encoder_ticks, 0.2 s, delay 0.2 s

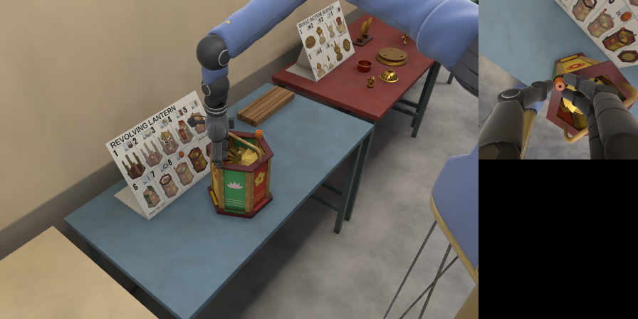R joints 111 70 -128 111 -71 0 -133, 626 -539 249, 0 -1 -100, -15 -99 1, 14, tips 0 -18 176, 15 18 178, -15 17 178. Torso joints 832. Base. Camera 665 435 1078, -8 -75 -65, -99 11 0
3308,2840,591,3308,1245,2043,538,14,0,-18,176,15,18,178,-15,17,178,832,0,0,2048

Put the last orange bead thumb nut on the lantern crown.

3292,2842,617,3304,1233,2041,1030,0,0,-12,174,15,11,176,-15,12,176,829,0,0,2048
